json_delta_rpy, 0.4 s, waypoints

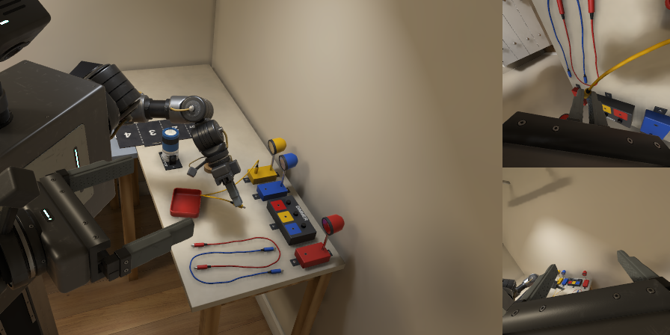R 386 -93 679, 47 88 -7, 88 -47 1, 110. L 299 501 121, 63 -25 -74, -21 86 -46, 11. Base. Camera 579 -396 1022, -21 74 -63, 92 36 12

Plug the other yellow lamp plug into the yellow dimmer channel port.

{"right": {"position": {"x": -0.1, "y": -0.5, "z": 0.0}}, "left": {"position": {"x": 11.2, "y": 9.4, "z": 61.1}, "rotation": {"roll": -18.6, "pitch": 14.2, "yaw": 36.4}, "grip": 0.00}, "base": {"forward": 0.1, "left": 0.0, "turn_left": 0.0}}
